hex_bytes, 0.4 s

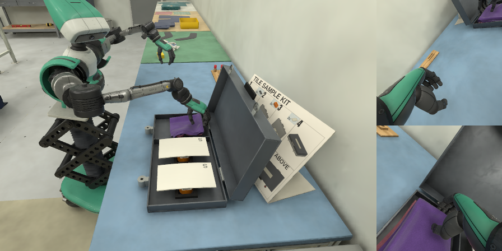R 48 579 843, 0 100 0, 100 0 9, 31, tips 15 24 124, 21 70 125, 4 70 125, -13 69 122, -28 71 110. L -137 479 1350, 0 100 0, -96 0 28, 35, tips 15 -22 124, 21 -72 125, 4 -71 125, -12 -72 121, -28 -74 109. Base. Camera 627, 0 58 81, 100 0 0

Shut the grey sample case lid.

7FD7A45E8800800800ADC800800800800800800800800800800800800800800800800800800800800800A27800800800800800800800800800800800800800800800800800800
